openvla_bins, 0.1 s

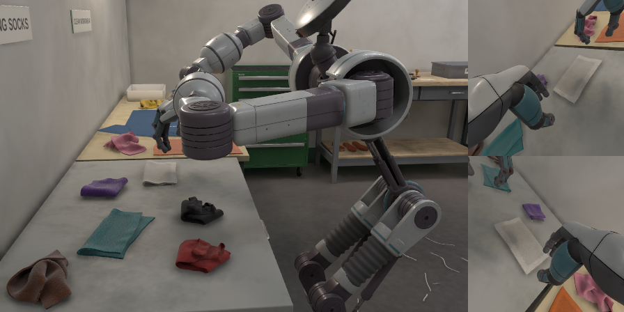R -258 -96 1808, 0 95 31, -81 18 -55, 47, tips 21 24 153, 30 91 155, 5 92 155. L -200 -30 1513, -1 96 29, 94 10 -32, 46, tips 21 -25 153, 30 -91 155, 5 -92 155. Base. Camera 1394, 1 -95 -30

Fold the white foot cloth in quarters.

126 131 127 127 115 124 103 128 128 128 128 128 128 128 129 128 126 132 119 129 140 131 99 128 128 128 128 128 128 128 128 128 128 128 128
